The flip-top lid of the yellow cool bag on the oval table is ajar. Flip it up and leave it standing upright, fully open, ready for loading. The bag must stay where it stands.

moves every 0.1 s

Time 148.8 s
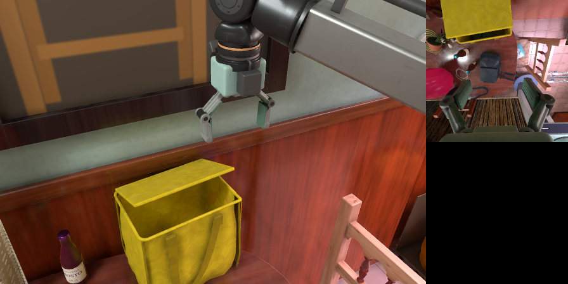C534 R511589382500600500591500542096e532539370

hold
R499504500502499501500
R498510500505499503500
R497519501510497507500
R495527501515496510500
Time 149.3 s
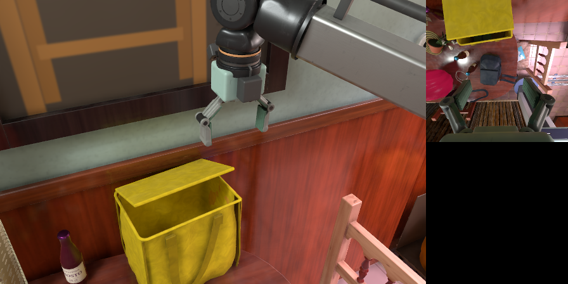C534 R511591382497600504590501543096e534541368

R494533500518495513500
R494536500520495514500
R495537500521495514500
R495537500521495514500
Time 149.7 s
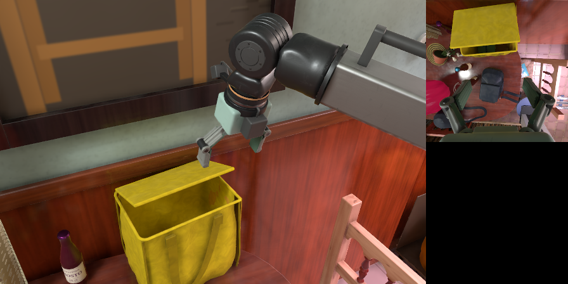C534 R509603382482595524587504549096e541554357

R495537498521494514500
R494537498521494514460
R495537499521494514460
R494537499521495514460
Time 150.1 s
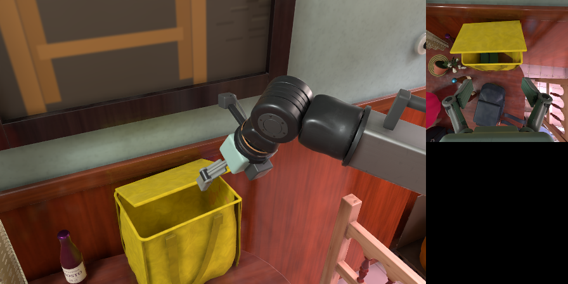C534 R507615382466583544583505555084e549571346

R494537499521495514460
R494537499521494514460
R494536500521494514460
R493536501521494514467
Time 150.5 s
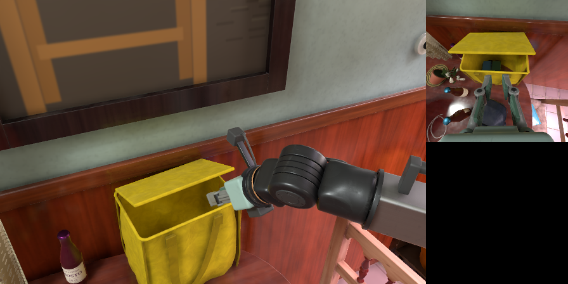C534 R505627382451565559579504561009e556591338

R491535502521494514500
R489534504521494514500
R488529506518494513500
R488523507515495511500
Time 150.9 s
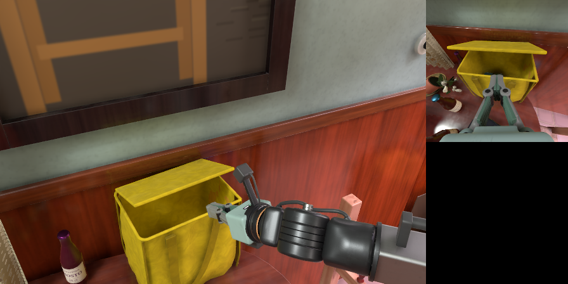C534 R502638383439541568575501566000e560611335

R490515506510497507500
R494508503506498504500
hold
hold
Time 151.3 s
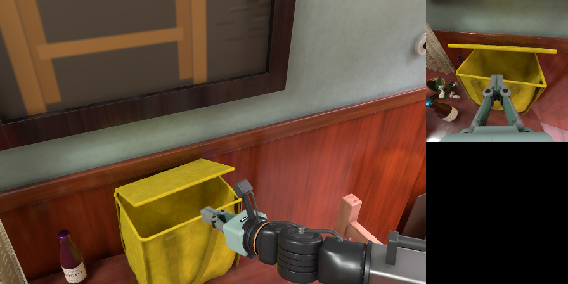C534 R500642385434531569573500569000e560620336

hold
hold
R494500507
R487500514
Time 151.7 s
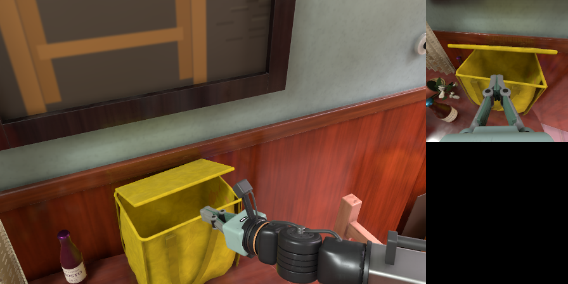C534 R499641386434531569572500569000e559620336

R479499522
R474497527
R474489528
R477481527
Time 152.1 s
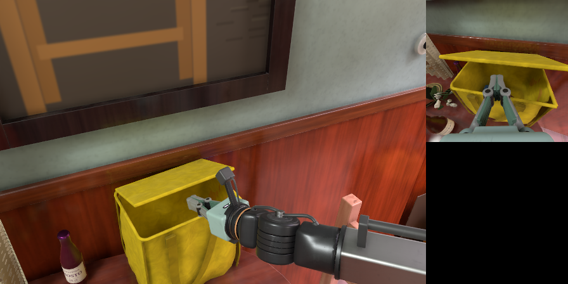C534 R491640394434531569572500569000e552619343

R481472524
R485466522
R486465521
R486465523
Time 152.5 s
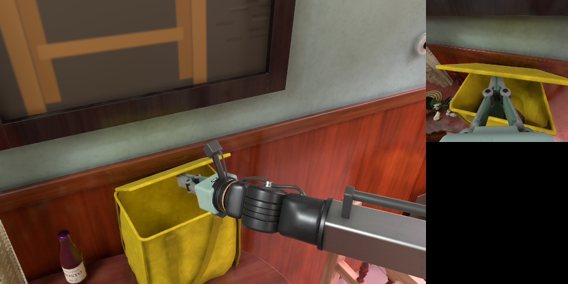C534 R486629401434531569573500569000e546611350

R484467526
R483470528
R482474530
R481477531
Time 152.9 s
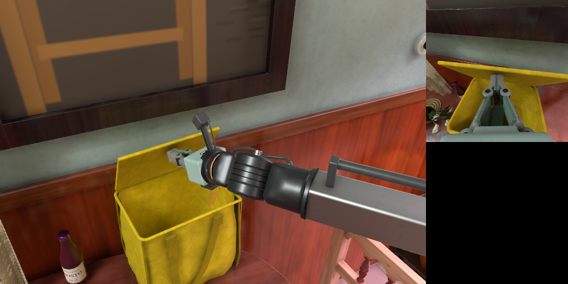C534 R480620410434531569572500569000e540602358

R481481531
R483486530
R486491526
R488494520
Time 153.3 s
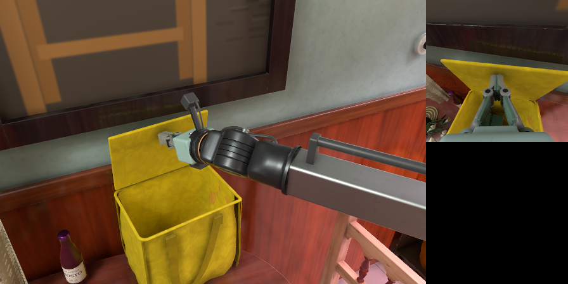C534 R475616418434531569572500569000e534598367

R491496514
R494497509
hold
hold
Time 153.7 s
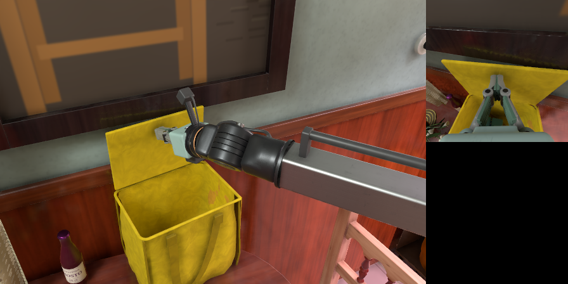C534 R473615422434531569572500569000e532597370

hold
hold
R507496493
R516492483
R530485468
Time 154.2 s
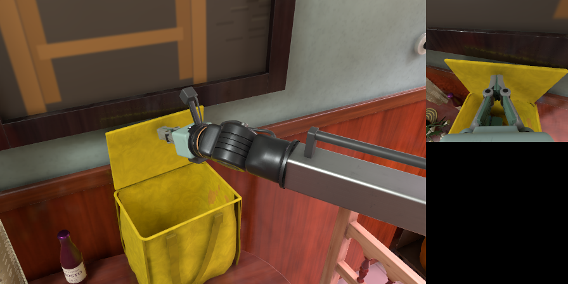C534 R475613419434531569572500569000e534596369

R540481457500500499540
R546479450500500499540
R548478448500500500540
R548477449500500500540
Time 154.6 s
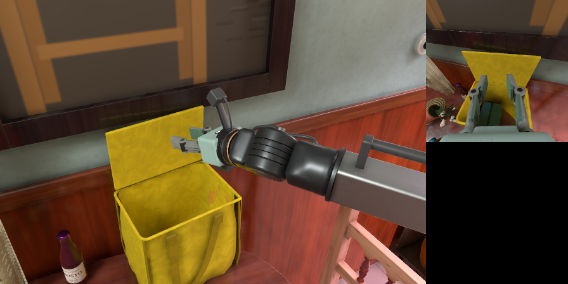C534 R490607404434531569572500569050e547590355

R546478452500500500540
R538482459500500500540
R529486469500500500531
R518492481
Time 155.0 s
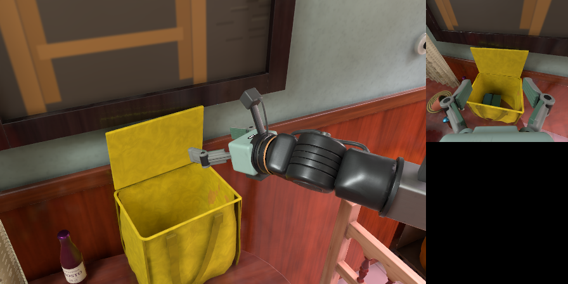C534 R502601391434531569572500569095e561585342

hold
R503499497
hold
hold
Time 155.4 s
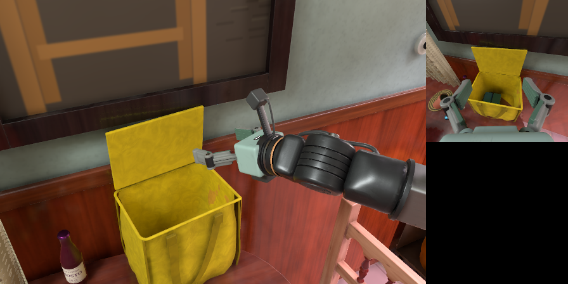C534 R504600389434531569572500569095e564584340

hold
hold
hold
hold
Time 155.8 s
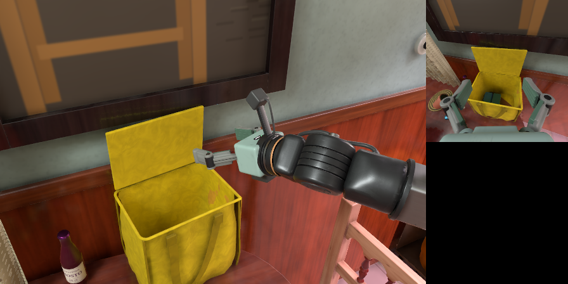C534 R504600390434531569572500569095e564584340

hold
hold
hold
hold
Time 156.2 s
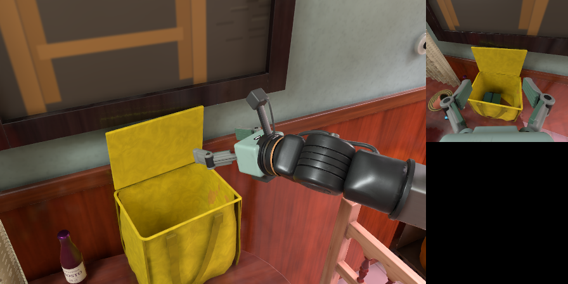C534 R504600390434531569572500569095e564584340

done
